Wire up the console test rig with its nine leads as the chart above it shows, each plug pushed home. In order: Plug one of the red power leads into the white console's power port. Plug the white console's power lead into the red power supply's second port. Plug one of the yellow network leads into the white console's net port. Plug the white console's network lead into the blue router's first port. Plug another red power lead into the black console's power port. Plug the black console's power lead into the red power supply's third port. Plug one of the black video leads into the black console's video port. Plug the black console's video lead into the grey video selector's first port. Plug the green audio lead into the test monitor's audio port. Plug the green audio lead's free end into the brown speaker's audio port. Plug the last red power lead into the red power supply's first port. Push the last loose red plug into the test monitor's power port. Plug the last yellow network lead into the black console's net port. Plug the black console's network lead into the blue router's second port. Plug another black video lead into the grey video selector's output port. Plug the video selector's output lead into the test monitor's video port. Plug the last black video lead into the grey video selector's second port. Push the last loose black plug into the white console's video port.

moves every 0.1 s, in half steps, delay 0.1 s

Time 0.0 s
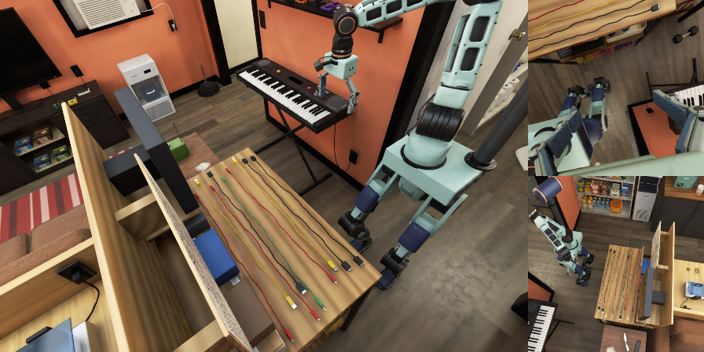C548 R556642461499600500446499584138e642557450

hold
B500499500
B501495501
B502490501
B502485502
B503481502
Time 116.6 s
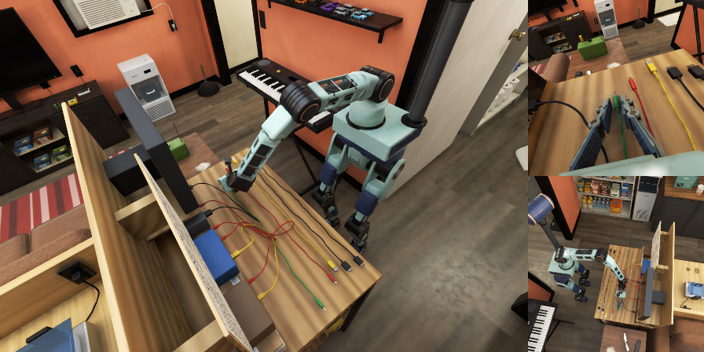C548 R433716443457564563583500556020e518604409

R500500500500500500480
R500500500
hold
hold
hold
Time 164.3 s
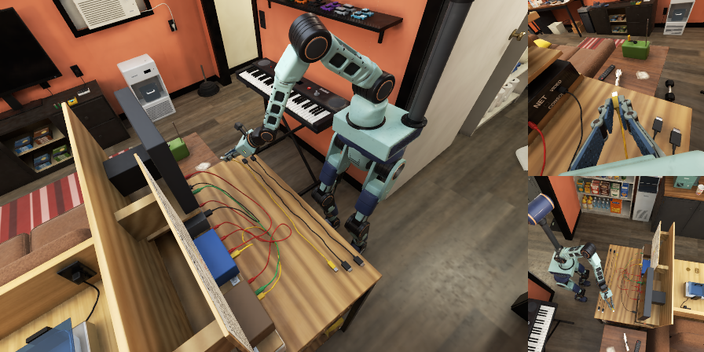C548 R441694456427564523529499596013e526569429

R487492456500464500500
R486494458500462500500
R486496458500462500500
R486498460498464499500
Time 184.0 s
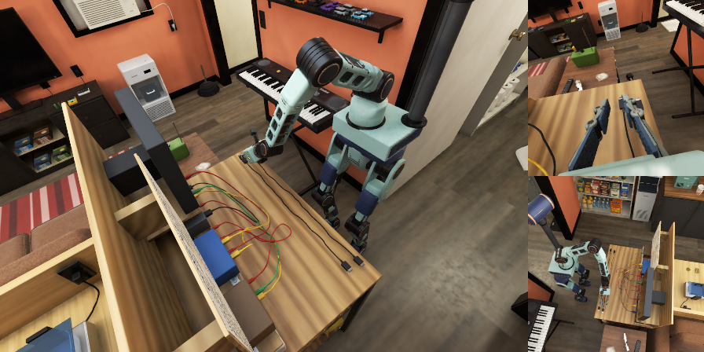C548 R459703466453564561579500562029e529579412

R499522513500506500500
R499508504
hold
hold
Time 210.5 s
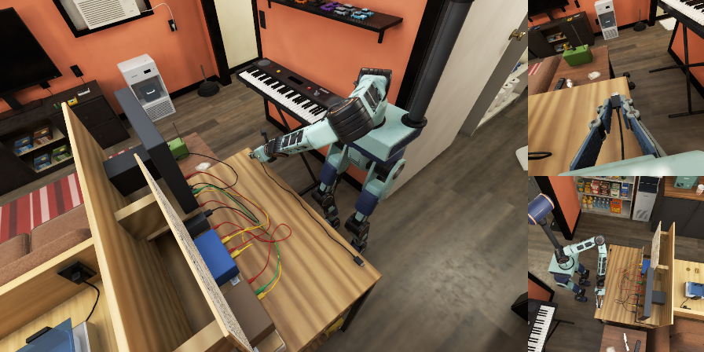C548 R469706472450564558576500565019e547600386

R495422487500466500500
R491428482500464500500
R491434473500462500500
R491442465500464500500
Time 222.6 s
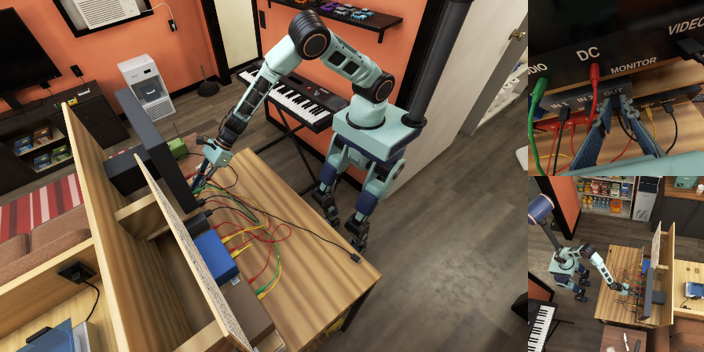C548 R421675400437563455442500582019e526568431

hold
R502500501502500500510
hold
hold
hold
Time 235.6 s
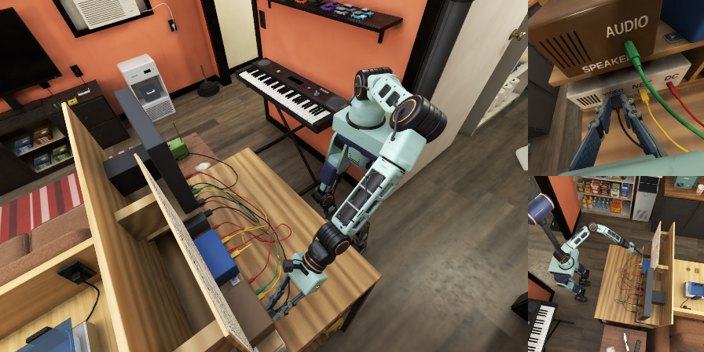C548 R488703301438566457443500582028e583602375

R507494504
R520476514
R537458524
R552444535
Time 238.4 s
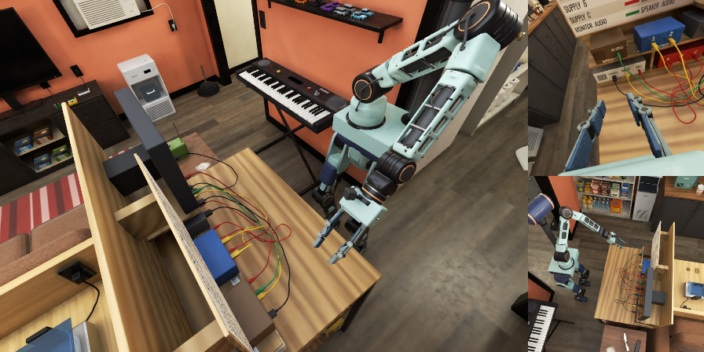C548 R528669329437564456443500582049e620565404

hold
hold
hold
hold
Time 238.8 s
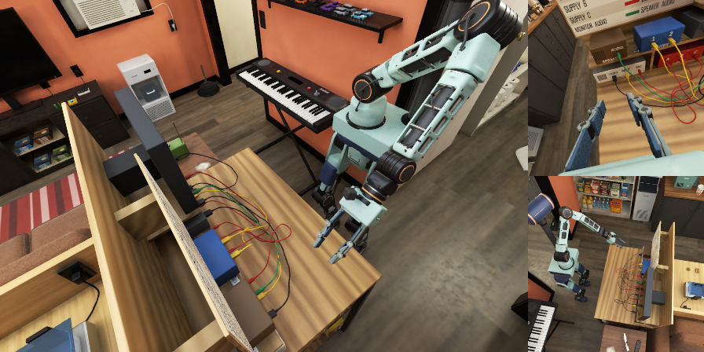C548 R528669329437564456443500582049e620565404

done
